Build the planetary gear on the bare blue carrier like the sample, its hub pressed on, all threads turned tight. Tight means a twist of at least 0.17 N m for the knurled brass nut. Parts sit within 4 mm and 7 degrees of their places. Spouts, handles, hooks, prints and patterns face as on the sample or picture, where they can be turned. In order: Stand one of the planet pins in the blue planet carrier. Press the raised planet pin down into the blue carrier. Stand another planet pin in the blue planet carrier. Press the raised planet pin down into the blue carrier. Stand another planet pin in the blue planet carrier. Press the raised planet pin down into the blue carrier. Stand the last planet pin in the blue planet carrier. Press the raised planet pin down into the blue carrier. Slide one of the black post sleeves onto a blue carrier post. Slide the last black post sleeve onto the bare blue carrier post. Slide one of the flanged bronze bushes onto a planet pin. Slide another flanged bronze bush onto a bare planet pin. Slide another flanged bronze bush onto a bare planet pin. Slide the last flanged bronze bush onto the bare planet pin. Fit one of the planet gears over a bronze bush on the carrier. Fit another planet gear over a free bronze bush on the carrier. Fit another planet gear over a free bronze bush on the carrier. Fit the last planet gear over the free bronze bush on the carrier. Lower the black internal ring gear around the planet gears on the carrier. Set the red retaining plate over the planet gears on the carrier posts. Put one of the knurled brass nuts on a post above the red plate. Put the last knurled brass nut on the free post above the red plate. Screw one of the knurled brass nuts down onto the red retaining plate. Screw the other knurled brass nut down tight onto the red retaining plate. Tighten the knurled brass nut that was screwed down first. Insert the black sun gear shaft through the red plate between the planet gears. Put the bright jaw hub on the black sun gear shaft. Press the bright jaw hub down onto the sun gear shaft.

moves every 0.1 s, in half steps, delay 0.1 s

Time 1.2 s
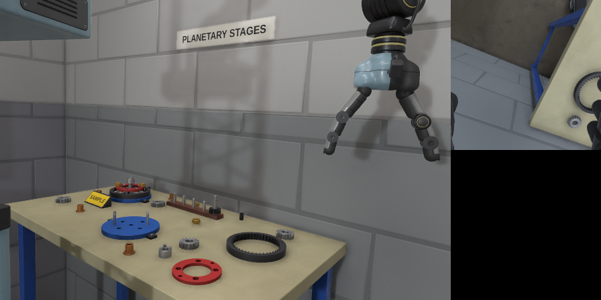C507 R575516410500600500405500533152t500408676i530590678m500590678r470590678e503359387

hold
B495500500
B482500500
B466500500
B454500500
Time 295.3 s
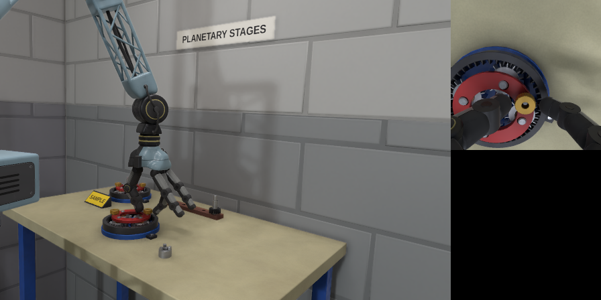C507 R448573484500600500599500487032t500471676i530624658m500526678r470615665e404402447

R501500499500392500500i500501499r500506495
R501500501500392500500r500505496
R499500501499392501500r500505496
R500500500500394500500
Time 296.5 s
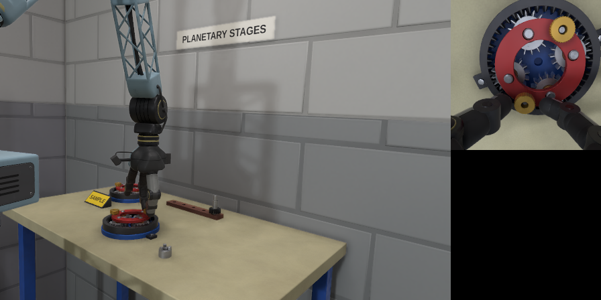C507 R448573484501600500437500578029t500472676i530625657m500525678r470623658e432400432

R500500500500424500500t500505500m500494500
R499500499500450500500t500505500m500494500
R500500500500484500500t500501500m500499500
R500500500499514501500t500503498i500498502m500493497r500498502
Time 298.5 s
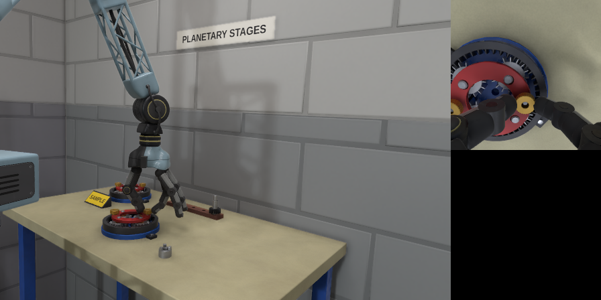C507 R448573484499600500597501476019t500477675i530598675m500519678r470595676e403403448

R499500499499608499500
R500500500499606499500
R500500500499606499500
R500500500500604500500
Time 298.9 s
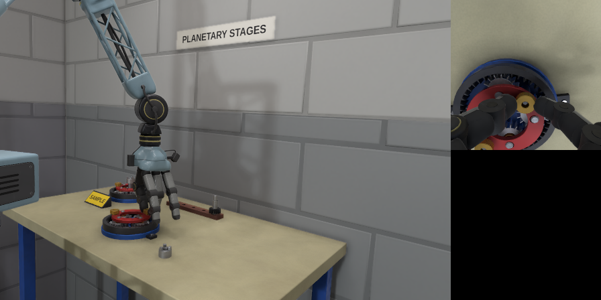C507 R448573484499600500551500414019t500478675i530598675m500519678r470595676e392407453

R500500500500602500500
R500500500499600499500
R500500500499598499500
R500500500499596499500
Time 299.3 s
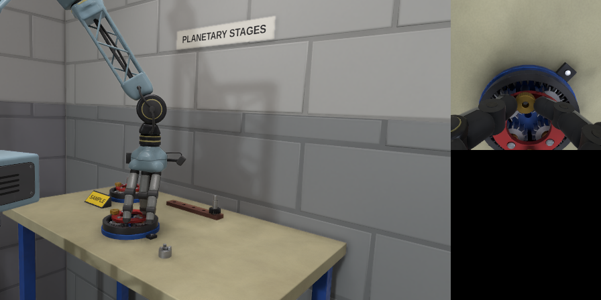C507 R448572484499600500488500401018t500478675i530598675m500519678r470595676e384410457

R500500500500584500500
R500500500500558500500
R500500500500532500500
R500500500500514500500
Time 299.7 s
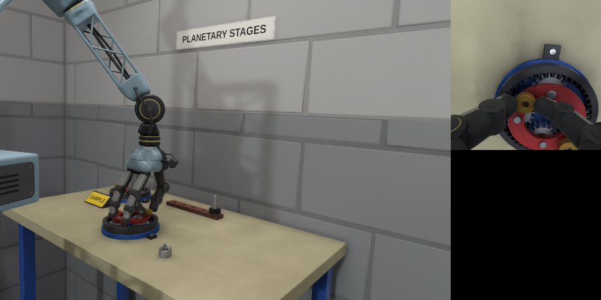C507 R448572484499600501438500421018t500478675i530598675m500519678r470595676e376415461

hold
hold
R500500500500486500500t500507498i500499500m500488496
R500500500500468500500t500502499m500496498
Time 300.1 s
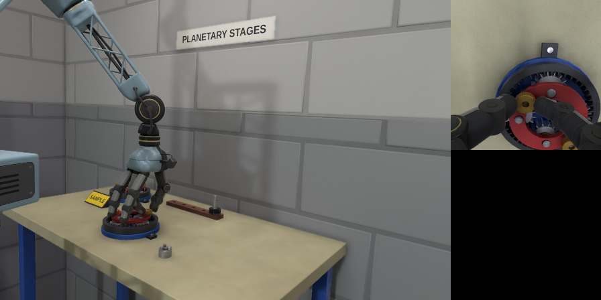C507 R447572484500600501439500421018t500478675i530597676m500519678r470595676e376415460

R501500499500442500500t500499500i500501500m500501500
R501500499500418500500i500501500
R501498499500404500500t500499500
R500500500500402500500t500499500m500501500e539478480
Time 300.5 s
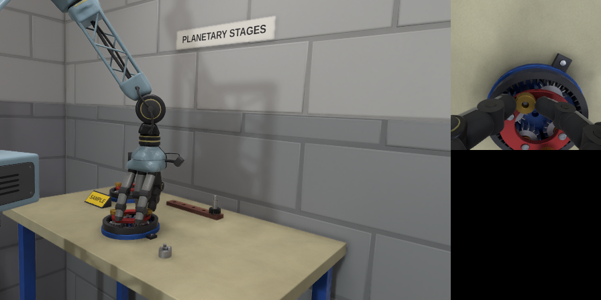C507 R448572484500600500489500401022t500476675i530598675m500521678r470595676e384411457

R500500500500400500500t500497500m500503500
R500500500500398500500t500496500m500504500
R501498501500396500500i500502499r500502499
R500498500500394500500t500498500i500514492m500503500r500514492
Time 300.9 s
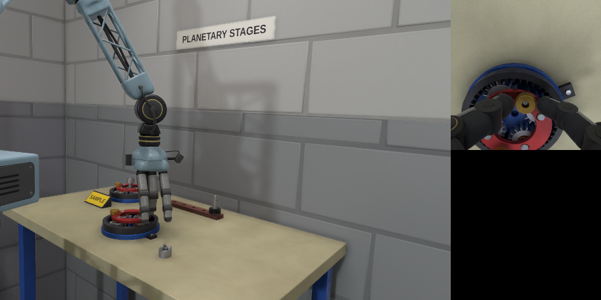C507 R448573484500600500552500414028t500473675i530598675m500524678r470595676e390407454

R500500500501392501500i500515491r500517491
R501500499501392501500i500514491r500516490
R501500501500392500500i500510492r500514491
R499498501500394500500i500509493r500512491
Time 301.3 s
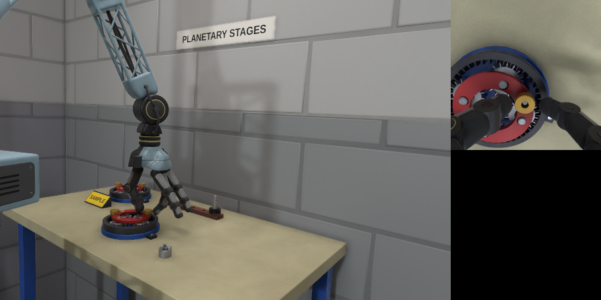C507 R448573484500600500599500487031t500472676i530615665m500526678r470615665e404403447

R499500501500394500500i500508493r500509493
R501498499500392500500i500507494
R500500500499392501500r500503497
R500500500500392500500i500505496
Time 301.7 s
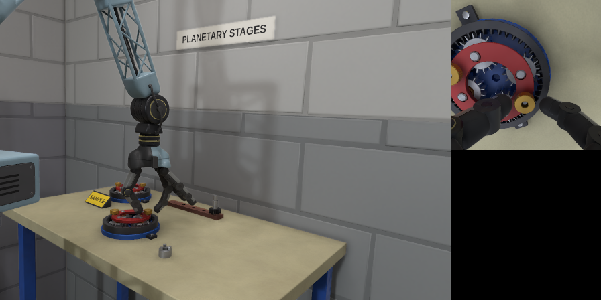C507 R448573484500600499579500562031t500472676i530622660m500526678r470624658e413401442

R500500500500394500500r500501499
R500498500500394500500i500502498
R497500500500392500500
R499500499500392500500
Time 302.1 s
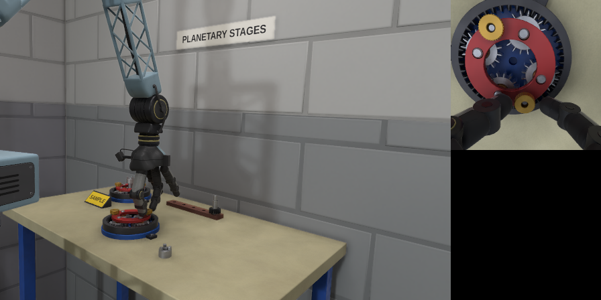C507 R448573484501600500511500599031t500472676i530625657m500526678r470625657e422400437

R501500499499394501500
R501500499499394501500m500499500
R500500500500396500500t500503500m500495500
R499500499500402500500t500504500
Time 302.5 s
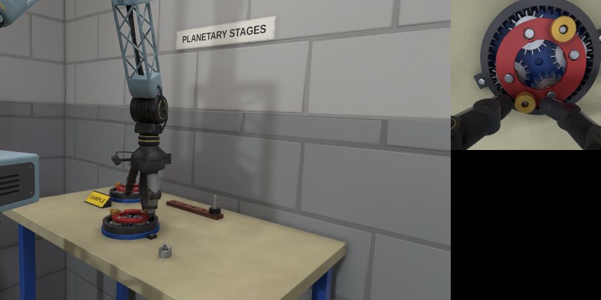C507 R448573484501600500445501583030t500472676i530625657m500526678r470625657e430400434

R499500499500424500500m500495500
R500500500501450501500t500504501m500495500
R500500500501484501500t500504501m500495500
R500500500500514500500t500501500m500498499
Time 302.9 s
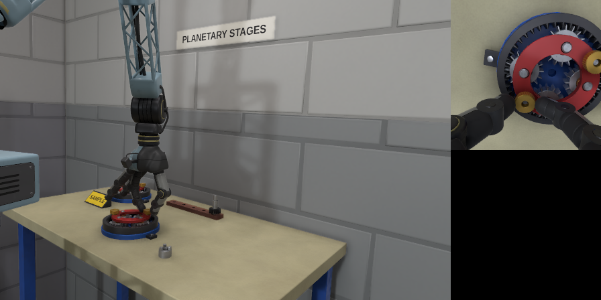C507 R448573483500600500412500548021t500476676i530625657m500521679r470625657e437401429

R500502500500548500500t500503498i500498502m500493497r500498502
R500502500500578500500t500507497i500493506m500487495r500493506
R500500500500596500500t500509496m500485494r500493506
R500500500500604500500i500492506r500492506e451496526
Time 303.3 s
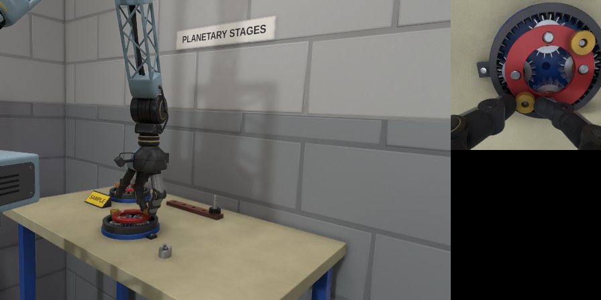C507 R448573484501600500446500584018t500477675i530620661m500519678r470620661e431400433

R500500500500608500500t500509497i500492506r500492506
R500500500500608500500i500492506m500486495r500492506
R500500500500608500500i500492505r500492505
R501500499500608500500i500492505r500492505
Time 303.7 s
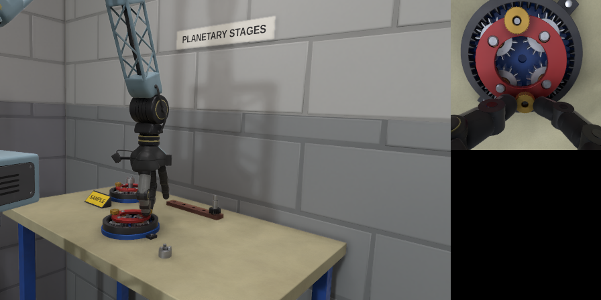C507 R448573484501600500522500597018t500478675i530610668m500519678r470610668e421400438

R500500500500608500500i500492505r500492505
R500500500500606500500i500492505r500492505
R500500500500606500500i500493504r500492504
R500500500500608500500
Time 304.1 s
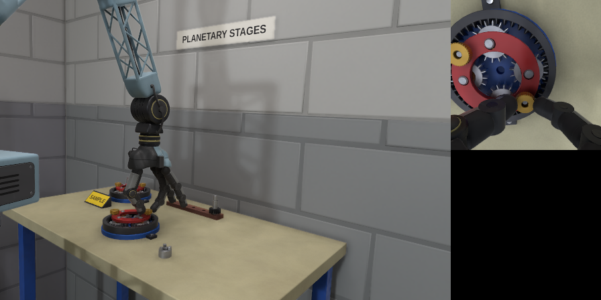C507 R448573484500600500580500561017t500478675i530602673m500518678r470602673e415400441

R499500499500608500500
R499502499500608500500i500498501r500496501
R499502499500606500500t500504499i500499500m500492498r500499500
R500502500500606500500t500502499i500503498m500494498r500505497
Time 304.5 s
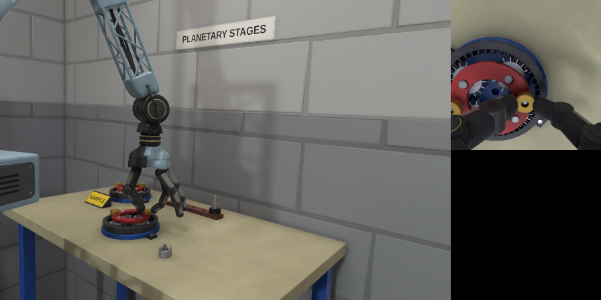C507 R448572484499600500597501476017t500478675i530598675m500518678r470595676e403403447

R500502500499608499500i500507496r500510495
R499502499499608499500i500509495m500493498r500511495
R499502499500606500500i500507496r500508496
R499502499500604500500i500505497r500505497
